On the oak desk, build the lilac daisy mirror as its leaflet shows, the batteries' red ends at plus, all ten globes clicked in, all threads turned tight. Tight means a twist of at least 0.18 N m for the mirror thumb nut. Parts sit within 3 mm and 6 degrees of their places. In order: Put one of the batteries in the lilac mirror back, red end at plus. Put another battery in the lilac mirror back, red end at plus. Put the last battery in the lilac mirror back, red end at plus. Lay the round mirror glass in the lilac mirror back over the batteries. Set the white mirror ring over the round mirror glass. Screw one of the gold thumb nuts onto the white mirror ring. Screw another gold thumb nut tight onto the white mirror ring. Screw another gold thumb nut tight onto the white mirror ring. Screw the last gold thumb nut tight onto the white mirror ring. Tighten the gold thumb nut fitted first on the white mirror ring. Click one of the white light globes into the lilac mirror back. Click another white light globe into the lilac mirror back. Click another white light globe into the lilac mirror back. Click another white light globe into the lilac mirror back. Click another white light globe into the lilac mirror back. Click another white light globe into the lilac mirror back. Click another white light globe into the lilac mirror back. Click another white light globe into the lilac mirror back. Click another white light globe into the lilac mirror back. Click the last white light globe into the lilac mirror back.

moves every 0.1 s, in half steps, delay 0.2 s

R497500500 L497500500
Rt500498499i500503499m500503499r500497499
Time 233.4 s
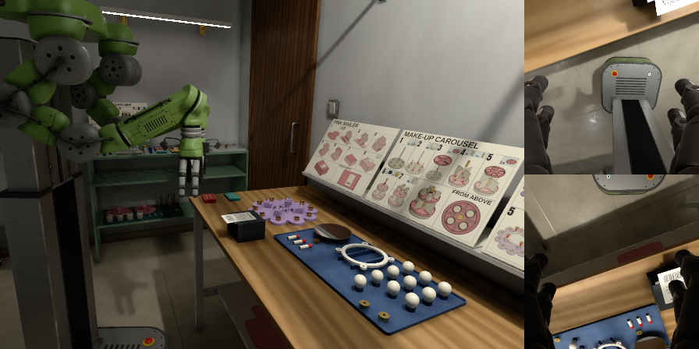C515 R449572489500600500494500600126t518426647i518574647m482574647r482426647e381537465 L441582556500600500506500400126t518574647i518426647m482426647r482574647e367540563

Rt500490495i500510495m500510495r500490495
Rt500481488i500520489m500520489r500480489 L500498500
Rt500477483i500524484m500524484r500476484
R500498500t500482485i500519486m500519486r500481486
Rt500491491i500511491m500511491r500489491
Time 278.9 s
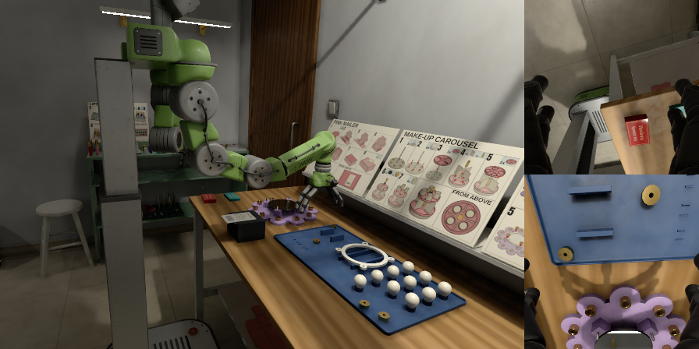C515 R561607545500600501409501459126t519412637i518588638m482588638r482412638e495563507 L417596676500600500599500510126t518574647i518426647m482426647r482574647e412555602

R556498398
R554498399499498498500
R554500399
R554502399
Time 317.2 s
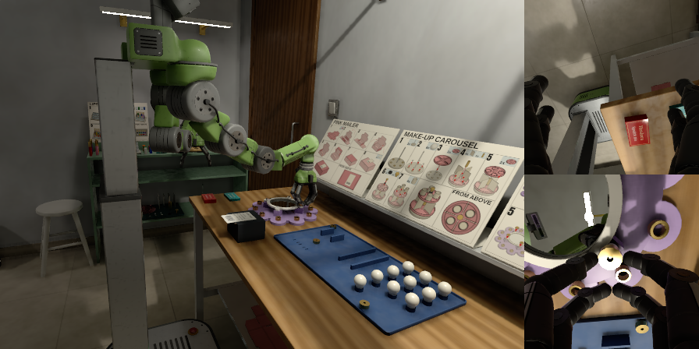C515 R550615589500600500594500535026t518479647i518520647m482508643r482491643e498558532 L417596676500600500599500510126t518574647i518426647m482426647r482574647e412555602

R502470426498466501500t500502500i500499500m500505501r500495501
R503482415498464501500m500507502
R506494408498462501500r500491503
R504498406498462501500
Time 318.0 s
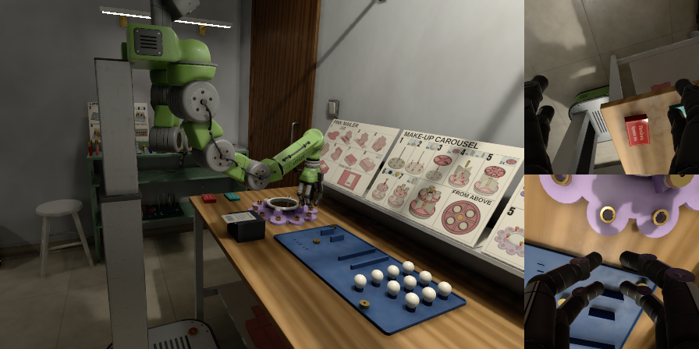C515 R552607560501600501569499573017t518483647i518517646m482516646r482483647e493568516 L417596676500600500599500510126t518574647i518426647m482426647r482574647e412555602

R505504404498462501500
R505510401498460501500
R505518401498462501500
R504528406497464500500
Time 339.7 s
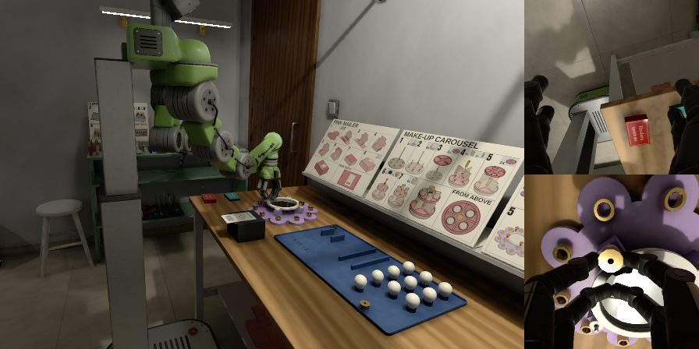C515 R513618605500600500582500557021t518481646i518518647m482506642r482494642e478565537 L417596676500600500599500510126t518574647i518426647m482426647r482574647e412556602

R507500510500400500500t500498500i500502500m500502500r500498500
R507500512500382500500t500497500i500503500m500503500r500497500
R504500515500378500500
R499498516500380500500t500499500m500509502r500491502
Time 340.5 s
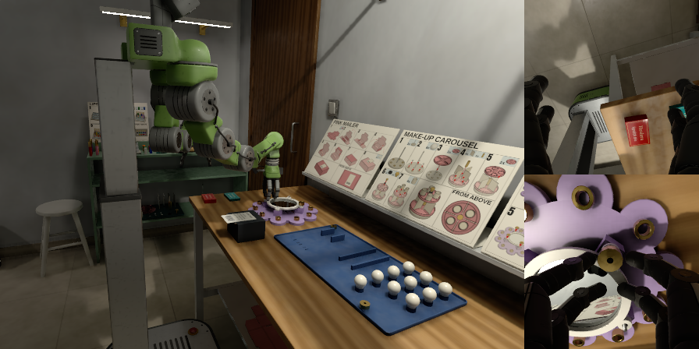C515 R514618611500600499466501594030t519477647i518522647m482516644r482484644e480559541 L417596676500600500599500510126t518574647i518426647m482426647r482574647e412556602

R485498506502378499500
R482498503502380499500
R480498497500380500500m500501500
R481498494500380500500
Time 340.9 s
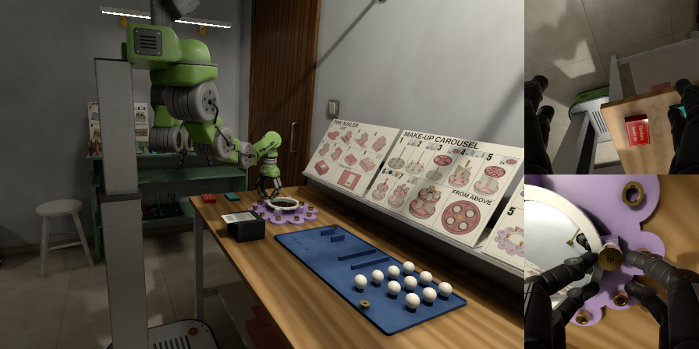C515 R512617613500600500406500535029t519477647i518523647m482522646r482478646e479557543 L417596676500600500599500510126t518574647i518426647m482426647r482574647e412556602

R481498492500378500500
R483498488500378500500
R485498484500380500500
R488500481500380500500
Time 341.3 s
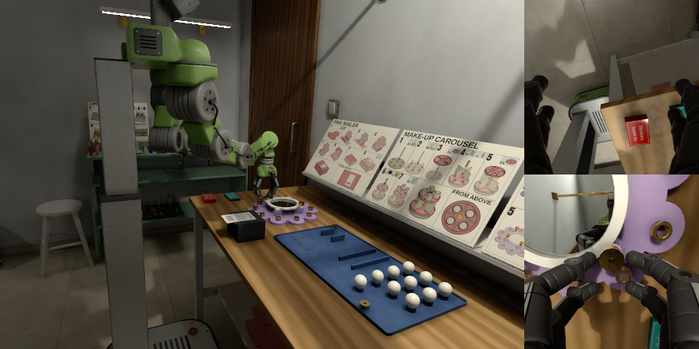C515 R508618613500600500412500452029t519477647i518523647m482523646r482477646e477557542 L417596676500600500599500510126t518574647i518426647m482426647r482574647e412556602

R493498480500378500500
R497498480500378500500
R500498480500380500500
R504500479500380500500
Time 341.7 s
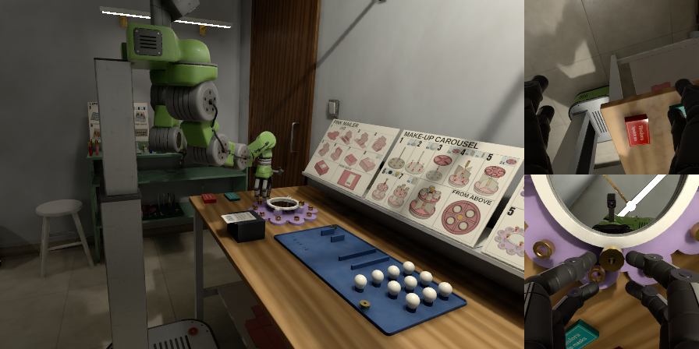C515 R506618610500600500479500402029t519477647i518523647m482523646r482477646e475558539 L417596676500600500599500510126t518574647i518426647m482426647r482574647e412556602

R508498481500378500500
R511498484500378500500
R512498486500388500500t500503500i500496499m500498500r500502500
R508498491500428500500t500505500i500494499m500496500r500504500e503480498 Le501502502
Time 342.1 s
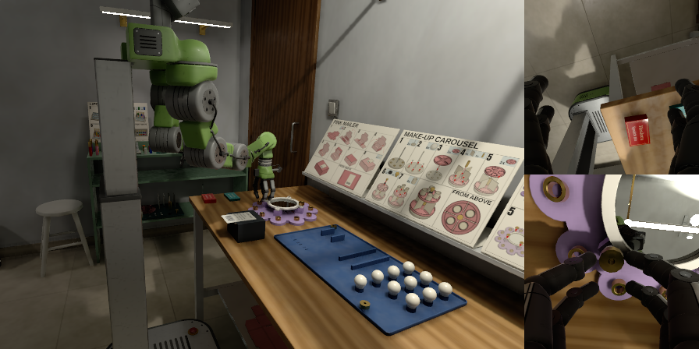C515 R507618606500600500561500420029t519477647i518523647m482523646r482477646e475557536 L417596676500600500599500510126t518574647i518426647m482426647r482574647e412556602

Rt500505500i500494500r500504500e503484500
R499498498500498500500t500505500m500496500r500504500
R496500498500512500500t500500499i500501500m500496501r500504501
R491500502500550500500t500505498i500492497m500495498r500505498
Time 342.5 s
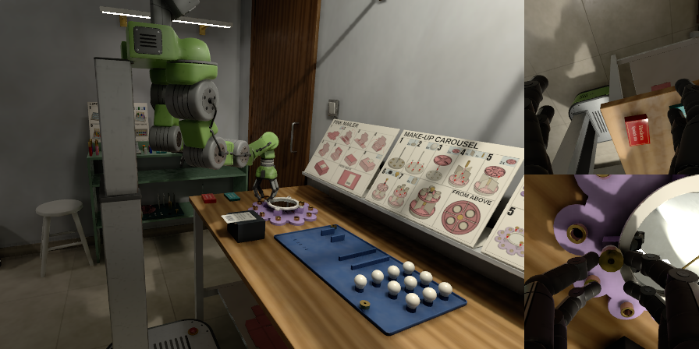C515 R509617605500600500593500463023t519481647i518519647m482520646r482480646e476554535 L417596676500600500599500510126t518574647i518426647m482426647r482574647e412556602

R489500506500590500500t500513495i500480492m500484493r500516493
R487498510502610499500t500520491i500470485m500475487r500525487
R490496513502616499500t500522490i500468484m500477488r500523488
R491496514500616500500t500522490i500468484m500484492r500516492
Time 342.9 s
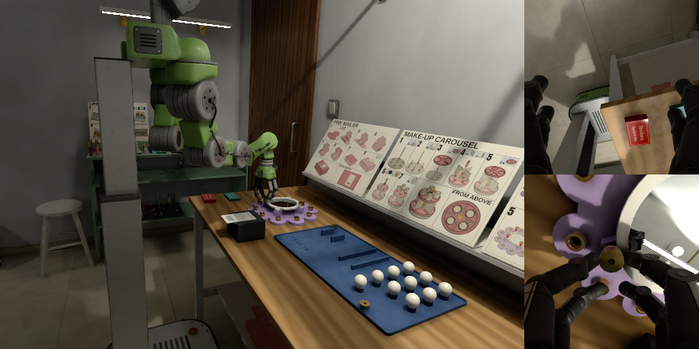C515 R507618606500600499576500435020t518482646i518518647m482513644r482488644e475555535 L417596676500600500599500510126t518574647i518426647m482426647r482574647e412556602

R495496516500616500500
R499496516500616500500
R502496516502616499500
R505496514502616499500
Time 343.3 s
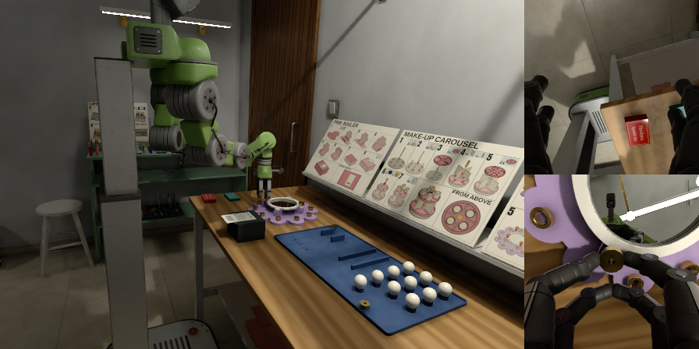C515 R506618609500600499504499400019t518483646i518518646m482506641r482495641e475556538 L417596676500600500599500510126t518574647i518426647m482426647r482574647e412556602

R508496511502614499500t500520491i500469485m500485493r500515492
R512496509500616500500
R513496508500616500500
R515496504502616499500t500520492i500470486m500487493r500514493
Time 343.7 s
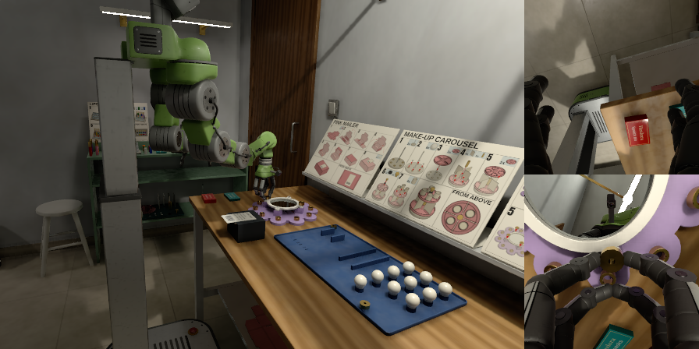C515 R507618612500600500429500429019t518483646i518518646m482506642r482495641e476557541 L417596676500600500599500510126t518574647i518426647m482426647r482574647e412556602

R516496501502616499500t500519492i500471486r500513493
R516496498500616500500i500471487m500488494r500512494
R515496494500614500500t500518493i500473488m500489495r500511495
R514496492500614500500t500517493i500474489m500490495r500510495
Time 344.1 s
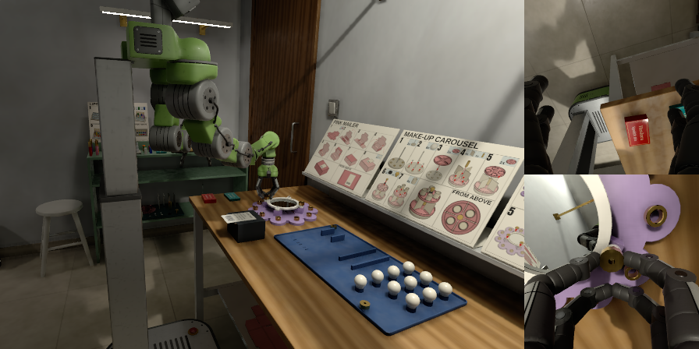C515 R510618613500600500400500504019t518483646i518518646m482505642r482495642e478556543 L417596676500600500599500510126t518574647i518426647m482426647r482574647e412556602

R513496488502616499500i500475489m500491495r500509495
R511496484500616500500t500516493i500477490m500493496r500508496
R507498482500616500500t500515494i500479491m500494497r500507497
R504498482500616500500r500506497
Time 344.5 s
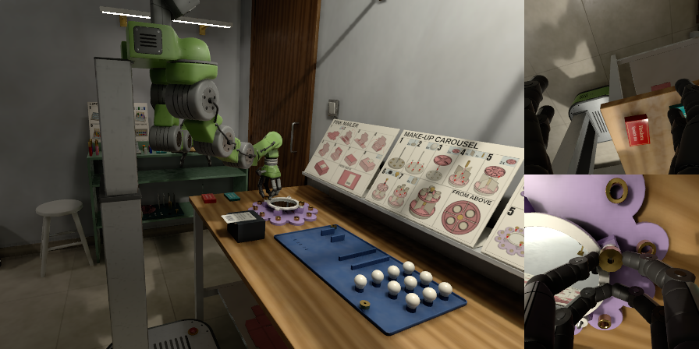C515 R513618612500600500434500576019t519482647i518517647m482506642r482494642e480557542 L417596676500600500599500510126t518574647i518426647m482426647r482574647e412556602

R500498480500616500500
R497496480500616500500t500516494r500507497
R494496482500616500500m500493497
R491498484500610500500
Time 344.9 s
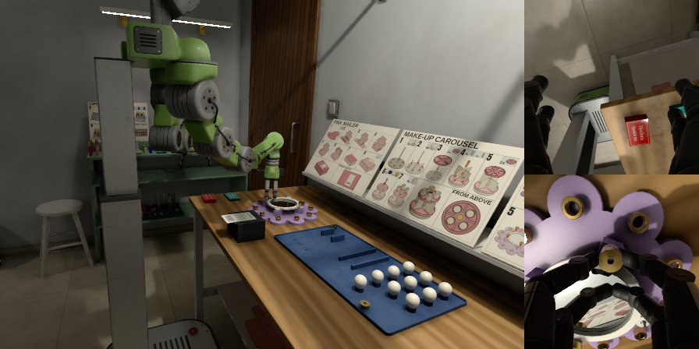C515 R514618608500600500511500599019t519482647i518517647m482506642r482494642e480561540 L417596676500600500599500510126t518574647i518426647m482426647r482574647e412556602

R489498486500600500500
R492498489500568500500
R495498494500534500500t500515494i500480492m500494497r500506497
R498496497500512500500
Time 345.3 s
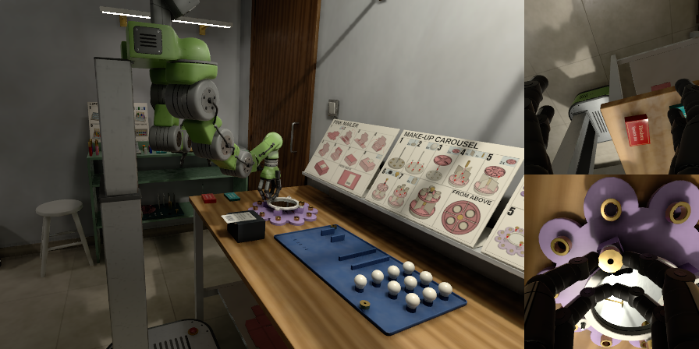C515 R513618606500600500577500563019t518482647i518517647m482506642r482494642e479564537 L417596676500600500599500510126t518574647i518426647m482426647r482574647e412556602

Ri500481493m500495498r500505498
hold
Rt500514495i500481492m500496498
Rt500510496i500486494m500497498r500503498
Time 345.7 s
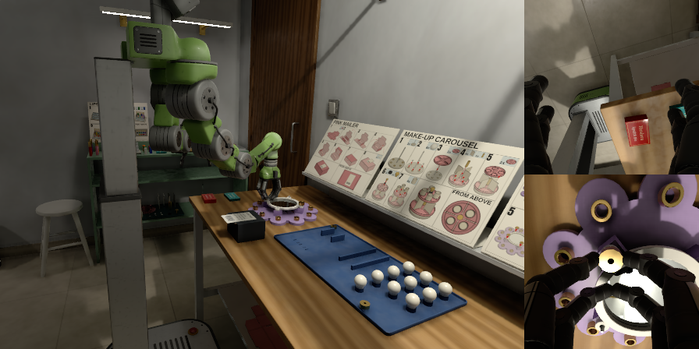C515 R512618605500600500586500551020t518482647i518518647m482506642r482494642e478565537 L417596676500600500599500510126t518574647i518426647m482426647r482574647e412556602

R500498497500496500500t500504499i500495499m500499500r500501500
R502498499500492500500t500499500i500501500m500501500r500499500
R502498499500482500500t500499500i500501500r500499500
R503498500502468499500t500499500i500502500m500502500r500498500
R506492505502432499500t500498500i500502500m500502500r500498500
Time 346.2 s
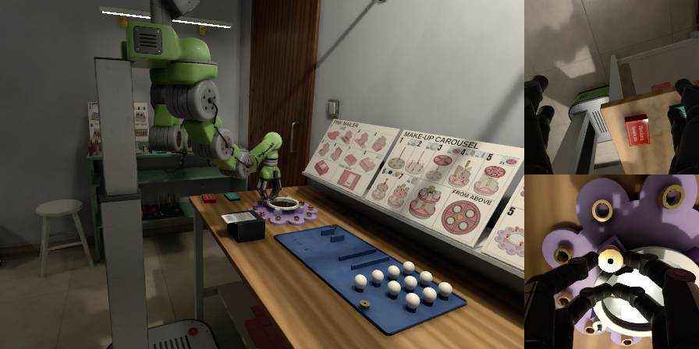C515 R513618605500600499584500554023t518480647i518519647m482508643r482493643e478565537 L417596676500600500599500510126t518574647i518426647m482426647r482574647e412556602

R509488508500400500500t500495499i500505499m500508501r500492501
R508490514500382500500t500496499i500504499m500510502r500489502
R504496515500378500500t500498500i500502500m500511503r500489503
R499496516500378500500t500501500m500508503r500492503
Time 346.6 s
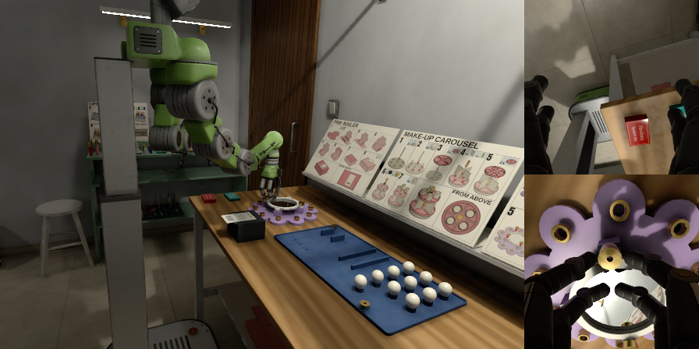C515 R514616607500600500545500589030t518476647i518522647m482512643r482488643e479563538 L417596676500600500599500510126t518574647i518426647m482426647r482574647e412556602

R496498515500378500500m500505502r500495502
R494498515500378500500m500503501r500497501
R490498513500378500500
R484498509500378500500
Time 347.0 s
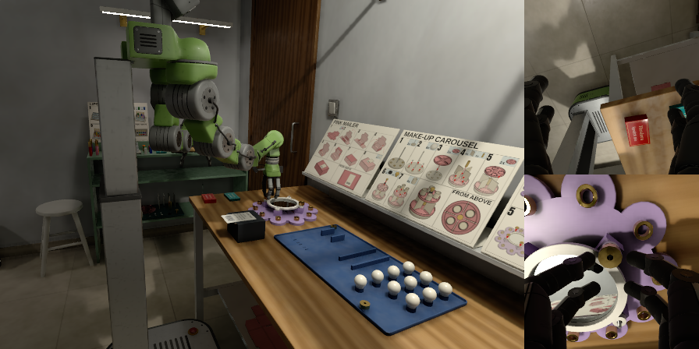C515 R514616611500600500460500592031t518476647i518523647m482522646r482479646e480558541 L417596676500600500599500510126t518574647i518426647m482426647r482574647e412556602

R483498508500378500500r500499500
R482498503500380500500
R480496500503380500500
R478498494501378502500
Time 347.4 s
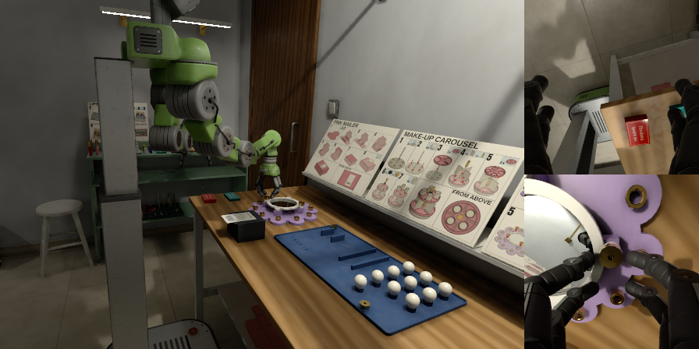C515 R512616614500600499404500529031t518476647i518523647m482523646r482477646e479556543 L417596676500600500599500510126t518574647i518426647m482426647r482574647e412556602

R481498492500378500500
R484498489500378500500
R486500485500378500500
R488498481500378500500
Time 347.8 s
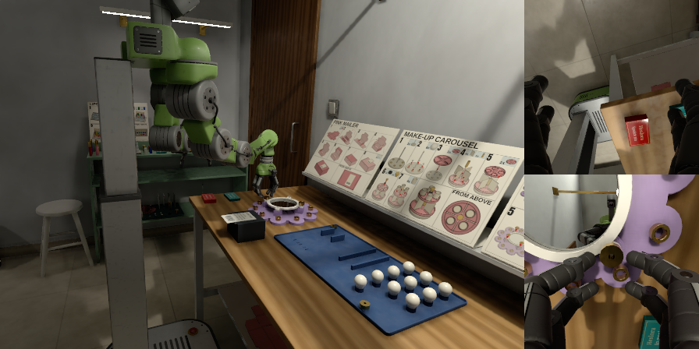C515 R508616613500600500416500446031t518476647i518523647m482523646r482477646e477556542 L417596676500600500599500510126t518574647i518426647m482426647r482574647e412556602

R492498479502378499500
R496498478500378500500
R499500478500378500500
R503498480500380500500
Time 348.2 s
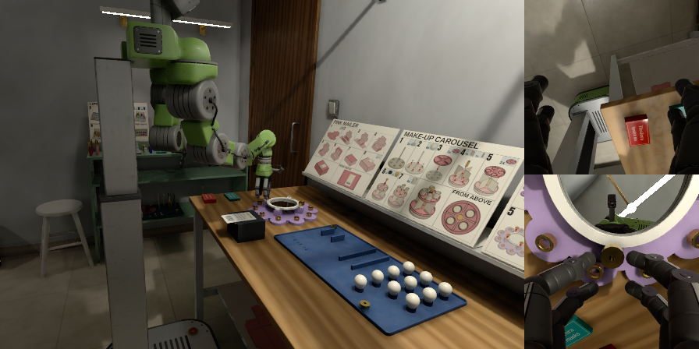C515 R506616610500600500487500401031t518476647i518523647m482523646r482477646e475557539 L417596676500600500599500510126t518574647i518426647m482426647r482574647e412556602

R507500482500380500500
R511498484500384500500
R512498486500396500500
R508498491500428500500
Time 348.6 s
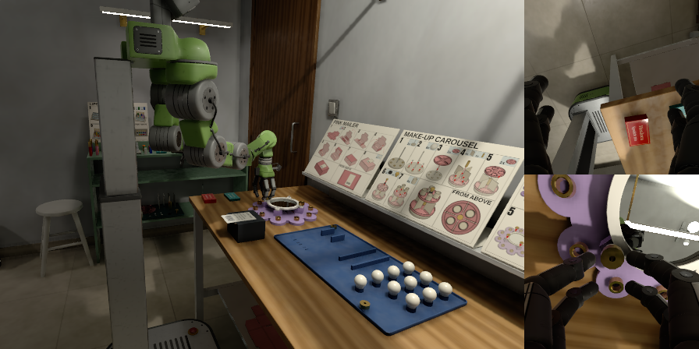C515 R507616606500600500566500425031t518476647i518523647m482523646r482477646e475556536 L417596676500600500599500510126t518574647i518426647m482426647r482574647e412556602

R504498495500464500500t500503500i500496500m500498500r500502500
R500498497500488500500t500505500i500494500m500496500r500505500
Rt500505500i500494500m500496500
Rt500505500i500494499m500496500r500505500
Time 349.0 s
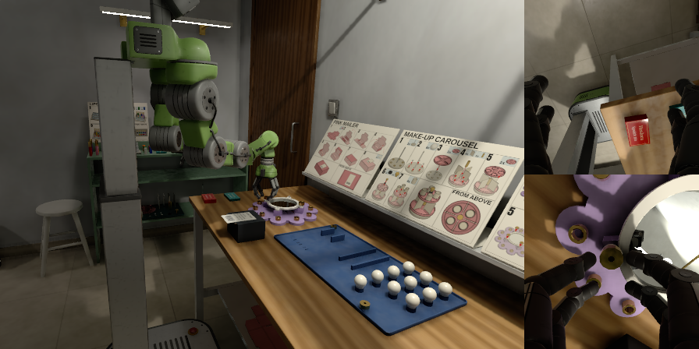C515 R508616605500600500592500461028t518478647i518522647m482522646r482478646e476555535 L417596676500600500599500510126t518574647i518426647m482426647r482574647e412556602

Rt500505500i500499499m500496500r500505500
R498500497t500500499m500496500r500505500
Rt500499499m500496500r500505500
Rt500499500m500496500r500505500
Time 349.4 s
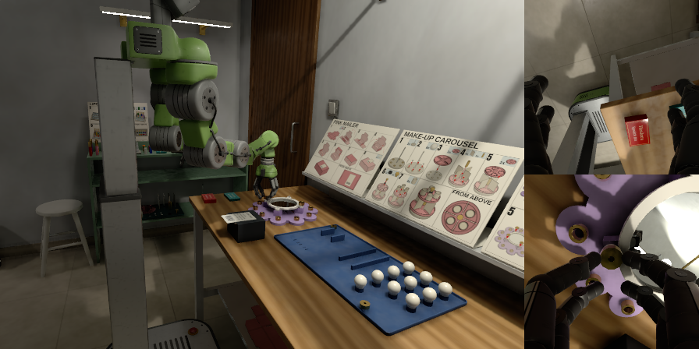C515 R508616605500600500592500461021t518482647i518519647m482517646r482484647e476554535 L417596676500600500599500510126t518574647i518426647m482426647r482574647e412556602

Rm500495500r500505500
Rt500499500m500495500r500505500
Ri500499500m500495500r500505500
Rm500495500r500505500
